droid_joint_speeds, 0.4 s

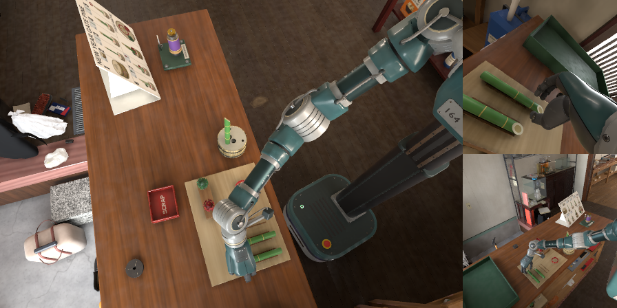R joints 40 11 -44 49 -111 58 110, 584 3 42, 2 0 -100, 18 98 1, 32, tips 15 24 124, 24 70 125, 7 70 125, -10 40 66, -22 39 60. Torso joints 874. Base. Camera 655 35 968, -21 -36 -91, -88 48 1

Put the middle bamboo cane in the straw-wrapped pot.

[0.02, -0.07, 0.01, -0.21, 0.05, -0.07, -0.16, 0.77, 0.002, 0.021, -0.005, 0.000, -0.011, -0.002, 0.000, -0.008, -0.002, 0.000, 0.000, 0.000, -0.002, 0.000, -0.003, 0.000, 0.000, 0.000, 0.000]
